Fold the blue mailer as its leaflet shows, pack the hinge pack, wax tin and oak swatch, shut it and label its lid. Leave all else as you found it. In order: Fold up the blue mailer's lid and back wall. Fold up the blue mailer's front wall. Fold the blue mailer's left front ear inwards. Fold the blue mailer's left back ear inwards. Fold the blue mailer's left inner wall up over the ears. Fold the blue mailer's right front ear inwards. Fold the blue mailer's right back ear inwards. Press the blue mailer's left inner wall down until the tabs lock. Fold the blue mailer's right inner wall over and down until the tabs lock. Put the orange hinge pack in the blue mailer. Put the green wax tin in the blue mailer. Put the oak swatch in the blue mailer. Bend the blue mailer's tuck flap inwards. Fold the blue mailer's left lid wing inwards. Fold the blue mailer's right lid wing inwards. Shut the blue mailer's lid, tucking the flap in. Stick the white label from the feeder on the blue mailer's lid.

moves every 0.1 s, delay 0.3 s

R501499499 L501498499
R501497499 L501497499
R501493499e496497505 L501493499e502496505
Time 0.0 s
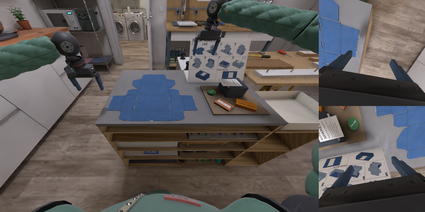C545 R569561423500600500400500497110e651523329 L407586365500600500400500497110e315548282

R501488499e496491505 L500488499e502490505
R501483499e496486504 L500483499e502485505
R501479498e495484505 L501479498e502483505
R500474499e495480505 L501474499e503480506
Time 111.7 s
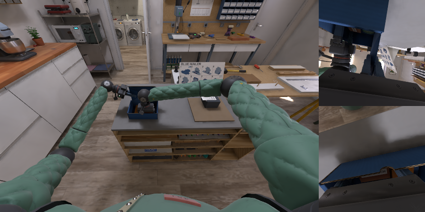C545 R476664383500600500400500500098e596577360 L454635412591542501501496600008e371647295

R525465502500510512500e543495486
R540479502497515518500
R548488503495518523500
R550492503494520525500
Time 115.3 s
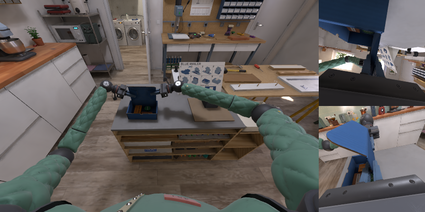C545 R482628410405531501500496600008e635602333 L453635411591542500502496600009e369647294

hold
R500501492509501500500 L501501495510499500500
R501503486518501500500e507507492 L500502491519499500500
R501504484520501500500 L500503490520499500500e498512481
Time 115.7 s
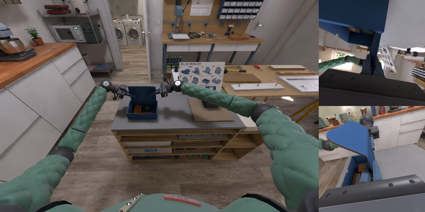C545 R482628411405531501499496600008e635602333 L453635411591542501501496600008e369647294

R501504486519501500500 L500504491519499500500
R501505487518501500500 L500505492518499500500
R501506487518501500500 L500505492518498500500
R501507488517501500500 L500506493517499500500
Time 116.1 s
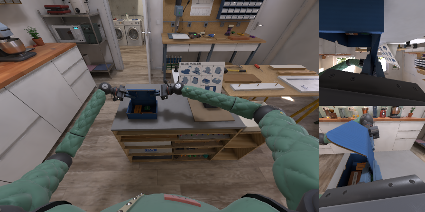C545 R482628407405530507500475597008e638603330 L452635409591541509502475597008e368650288

R501506490515500500500 L500505494515499499521
R501504493509500501500 L498505494509499499500
R501502497 L495504494503499500534
L487501494
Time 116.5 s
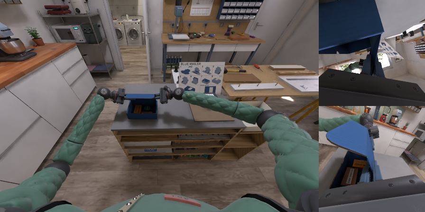C545 R482631402405527516500449586008e641607326 L452637406591537520501449586008e368655280

L479501494
L466499495
L459494497499499501527
L467483496496494509500
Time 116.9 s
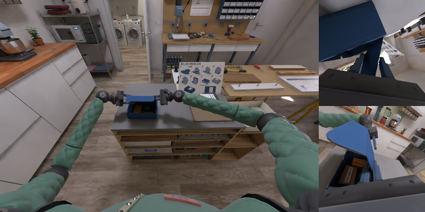C545 R482632401405525518500442582008e641609324 L450639403591535524501442582043e367657274

L480473493492490518500
L488468492490488523500
L491469491489488523500
L497469489488489523500
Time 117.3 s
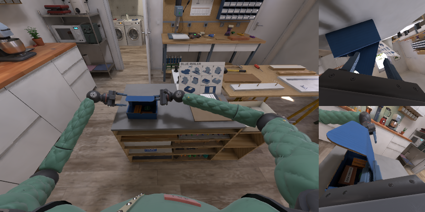C545 R482632401405525518500442582008e642609324 L435636402588541526500445583070e358652270

L503469488487491523500
L509470487486492524500
L513473487486493523500e512472552
L519476489487494521500
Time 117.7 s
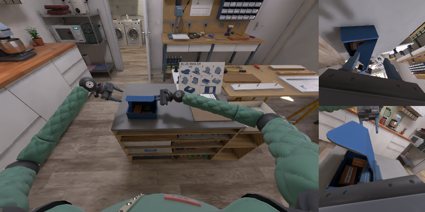C545 R482632401405525518500442582008e642610324 L431624398563571530501460592070e344634278

L526482492488496519500
L535489495489497517500
L542495498491499515500e531475552
L546499499492499514500e523460550
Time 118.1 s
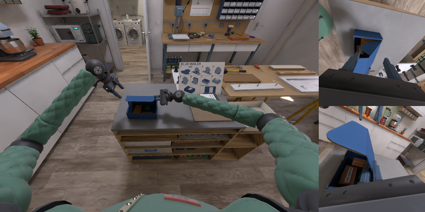C545 R482632401405525518500442582008e641610324 L436613393532593519501480598070e346621299

L545501500492499513500e521452547
L544510499494499508500e519457538
L541518499497500504500e515465528
L524520498e506475515
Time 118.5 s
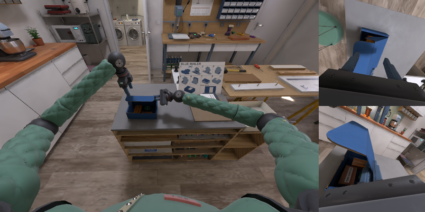C545 R482632400405525518500442582008e641609324 L453610392509599506501494600070e357608320

L509518498500500499495e498483505
L500516499e496495499
L499515500500500499488
L500514501
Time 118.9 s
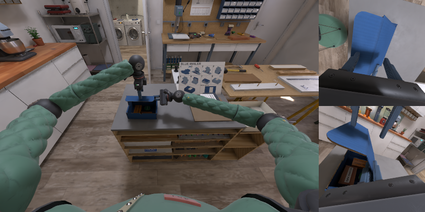C545 R482632400405525518500442582008e641609323 L468617392499600500501500600070e362592332

L500513502501500500493
L500511503
L500510503502500500494
R501503495506501500500 L500512499510500500500
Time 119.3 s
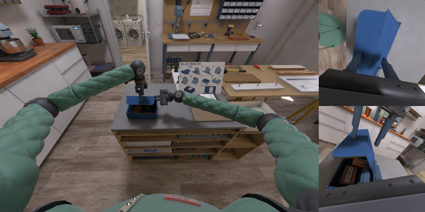C545 R482632400405525518500442581008e641610324 L469624392500600499500501600058e361591332

R501506491513500499500 L499514493519500500500
R501509489517500499500 L499516489523500500500
R501509489517500500500 L499515490521500499500
R501510490517500500500 L500515492519500499500
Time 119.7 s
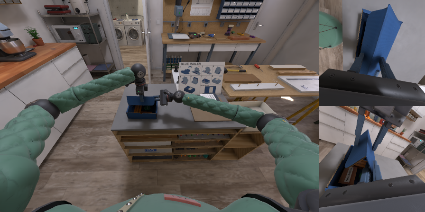C545 R482633400405524519501439579008e641610323 L469629393500600505500495600046e360593330

R500510491516500500500 L500514493518500500500
R500509492514500500500 L500513494517500500500
R500509493513499500500 L500512495515500500500
R500508494511499500500 L500511496512500500500
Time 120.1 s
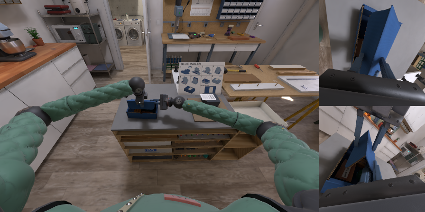C545 R482637396405518526501420560008e642619316 L469635389500594535500465594046e353597323

R500507495509500500512 L500509497508500500500
R501502496505500500500 L500505498504500500500
R504499497501500500514
R515496494
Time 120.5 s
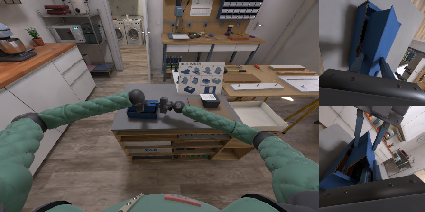C545 R482641395405513529501409542008e639631308 L469641387500584554500446584046e350602317

R526494491e515499485
R535493488
R540493487500499500507 L500499499
R543492486
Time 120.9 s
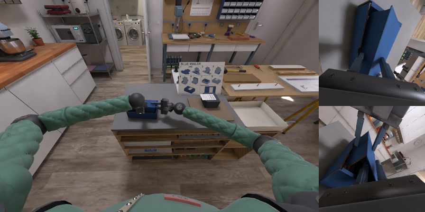C545 R485641393405511529500407538022e641633304 L469642386500583556500444583047e350603316

R543491486500500500500
R529494491
R509497496
hold
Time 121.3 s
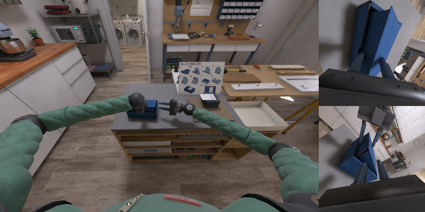C545 R502638388405512529500407538029e652631293 L469642386500583556500444583047e349603316

hold
hold
hold
R498498499
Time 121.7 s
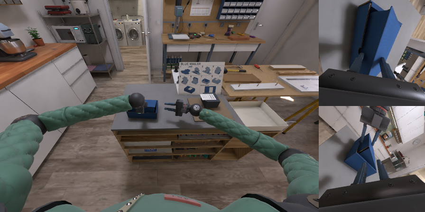C545 R509637386405512529500407538029e656630287 L469642387500583556500444583047e349603316

hold
hold
hold
R501498499497503498505 L499500499497501500513
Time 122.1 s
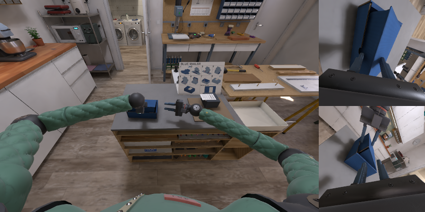C545 R509637386405512529500407538029e656630287 L469642387500583556500444583047e349603316

R502496499493506496500e511476513 L498500499493502500500
R503494499492507496500e512470515 L498500499492502500500
R503494498492507496500e511469516 L498499498491503500500
R503493499492507495500e509472515 L498499498491503500506
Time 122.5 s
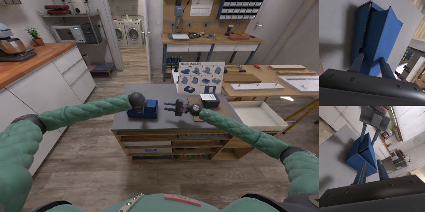C545 R509637386406515532500409541029e658627288 L468642387500584554501446584056e349603316

R503494498492507495500e503488508 L498499497491501500500
R503494497491507495500e497508498 L499500496491500500500
R504494497490508495500 L500500496491500500500
R504493498491509495500 L500501495490500501500
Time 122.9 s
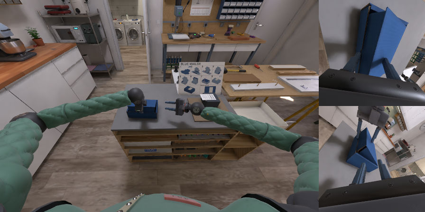C545 R511635386411525539499414551034e664614294 L468643386502591542505458591065e349601317

R505493499488511492500 L499503494488500501500e507497508
R509492499484513489500 L499505494486500500503
R513490500482514486500 L498506496485500500500
R514489500481514484500 L499507497486500501500
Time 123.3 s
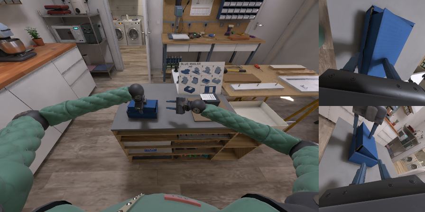C545 R513633385419538545499423563034e663618291 L468643385501596528505472596066e351600320

R514489501480513483500 L500507498490500501500
R516489502480512482500 L499507498493500500500
R518490503481511481500 L499507498496500500500
R519491503483511481500 L499506498
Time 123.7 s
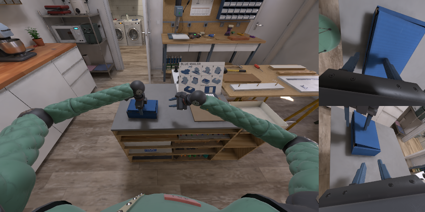C545 R519629386439565546500443582034e659618296 L468646383500600508505492600069e354600323

R521491505485513482500 L500505499
R522494507488515485500 L499503499
R524497512493518486500 L499494498
R525501515497520487500 L499480499499500500460
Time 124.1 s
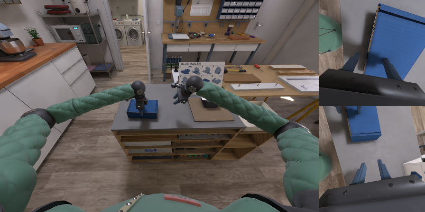C545 R527626387467588533504466594034e653610311 L468649383500600504505496600069e356601323

R526503516502521489500 L492474506499500496460
R528505518506523491500 L480479515499500491460
R529507519509524491500 L470486521498500487460
R529507521510525491500e496498505 L468487524498500485472
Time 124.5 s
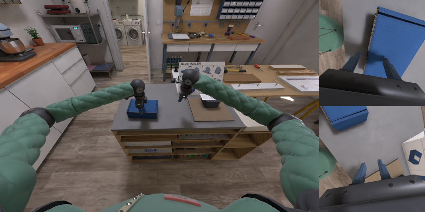C545 R538625393494595530525472593034e649605319 L467644383501600503505496600057e355599323

R530507521511526491500e498483511 L467487525498500485500
R530507521511526491500e501469516 L468488525498500485500
R531507519511525491500e499464518 L469488524499500486500
R531507519511526491500e495464520 L469486525499500486500
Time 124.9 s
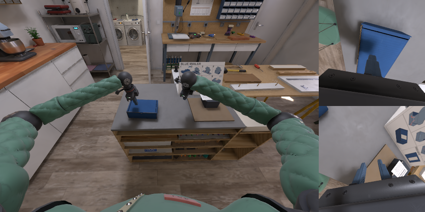C545 R551629402519590540551456574034e649604320 L455638393520598501505498600000e346597316

R530506518510526492500e491466521 L478490517499500490500
R530506518510526492500e486469523 L490495507500500495500
R530506517511525492500e484469523
R530506516511525492500e480470524
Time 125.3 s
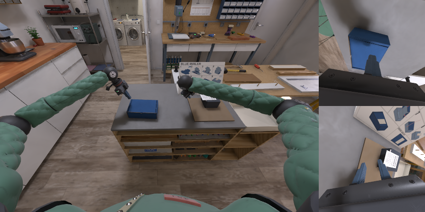C545 R564633411547579540567439542034e649589327 L442633404540592498505500600000e340596308

R522503511507519494500e482479519
R510500504503509497500e488492511
hold
R500499499
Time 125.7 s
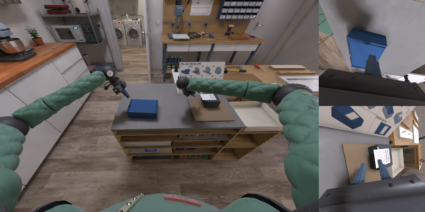C546 R577636419569566530568427505034e645574335 L441633404542591498505500600000e339596307

hold
R500499499
hold
L501499500
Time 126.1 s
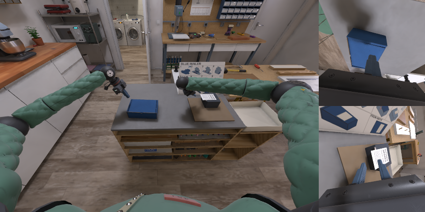C545 R578636419571565528567426502034e643571337 L441633404542591498505500600000e339596307

hold
hold
R502500499
R509507499e498497502
R517515499e501490501
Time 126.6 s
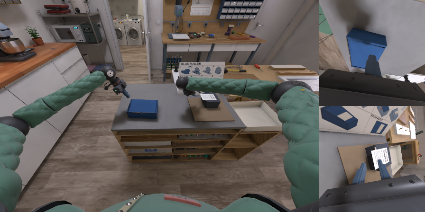C546 R578636419571565528567426502034e643571337 L441633404542591498505500600000e339596307

R521517499e501489501
R521516498e502490500
R520509499e502495499 L501498499
R519503499e505499496
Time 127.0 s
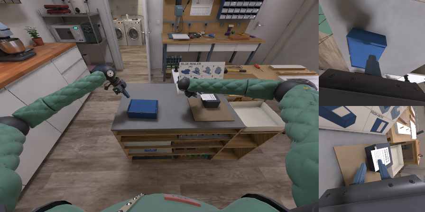C545 R583641419571565528567426502034e644569336 L441633404542591498505500600000e339596307

R516498499e505500496
R513495499
R508490499500501500500
R501487499
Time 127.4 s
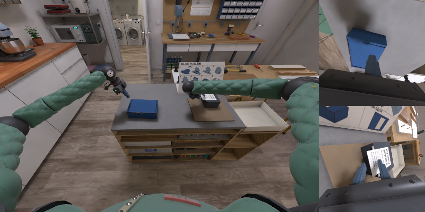C545 R591644419571565528567426502034e648565334 L441633404542591498505500600000e339596307

R499490499
hold
hold
R500499499500500500466
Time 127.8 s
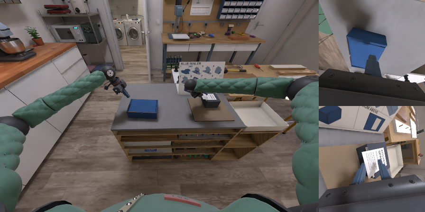C545 R593640419571565527567426501034e650563332 L441632404542591498505500600000e339596307

hold
hold
hold
R500496499
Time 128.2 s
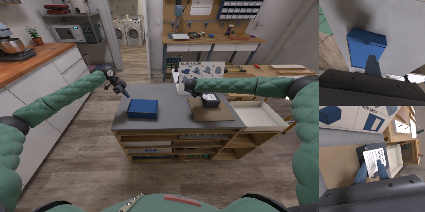C545 R593640419571565527567426501018e650563332 L441632404542591498505500600000e339596307

R498484499500500502500
R495471499500500504500
R494464499500500505500
R495467498500500504500
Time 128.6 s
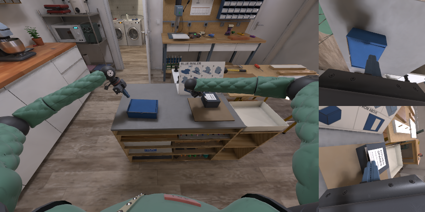C546 R593639419571565527567426502000e650562332 L441632404542591498505500600000e339596307

R497479499
R499493500500500501500
hold
R500499499
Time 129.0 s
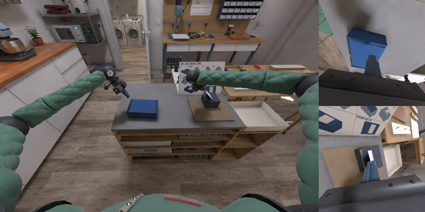C545 R591626419567569527572430501000e653558330 L441632404542591498505500600000e339596307

R496498498500499500500
R477494496500492502500e490497509
R457490494499484503500
R447487492499481503500
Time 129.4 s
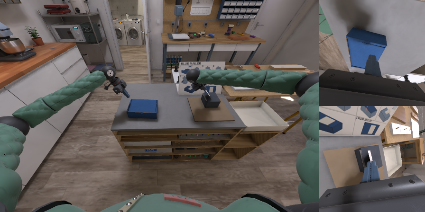C546 R590625419566570527572431502000e653557330 L441632404542591498505500600000e339596307

R445488492498480504500
R445488493498480504500
R447489492499481504500e483496514 Le505503505
R447488492499481505500e483494514
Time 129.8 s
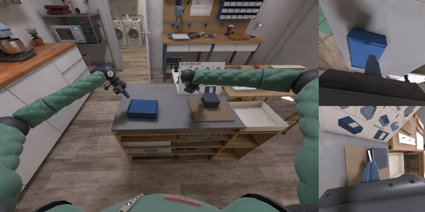C545 R572622417556573540572434519000e650556333 L441633404542591498505500600000e339596307

R447488492498481504500 Le504501505
R447490491498480504500
R446491490499480504500
R447496489499480503500
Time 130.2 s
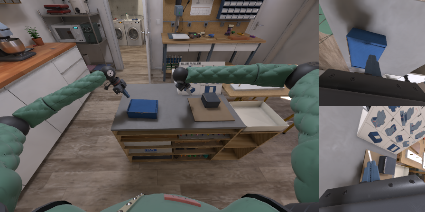C545 R549617414538577552567439541000e644552338 L441632404542591498505500600000e339596307

R447499490499480502500
R446503489499480501500e474503517
R446505488500480500500
R447505487500480500500
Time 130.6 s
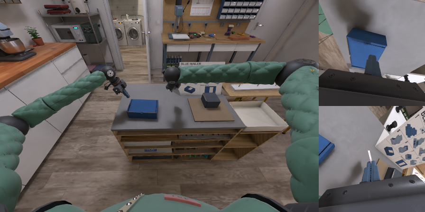C545 R525615410518579559554442561000e637551343 L441633404542591498505500600000e339596307

R446506486500479501500
R448505487500480501500e473506514
R448506487500480501500e471504514
R446505487500479501500e468505514
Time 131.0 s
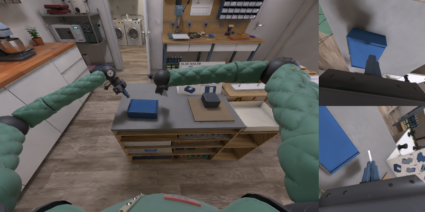C545 R501618405500579561533443575000e626552350 L441633404542591498505500600000e339596307

R451505487500481500500e471508512
R469503491500488500500e480507508
Re493503503
hold
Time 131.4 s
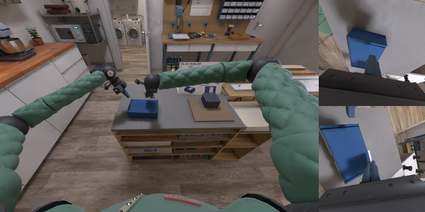C545 R478621400481579558510443582000e614553356 L441633404542591498505500600000e339596307

hold
hold
hold
hold
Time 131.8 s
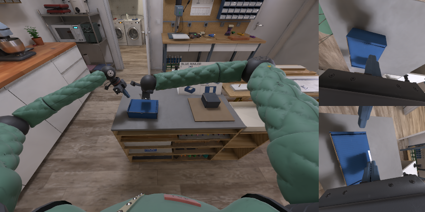C546 R473621399477579556504443582000e609554358 L442633404542591498505500600000e339596307

R501499499
hold
hold
hold
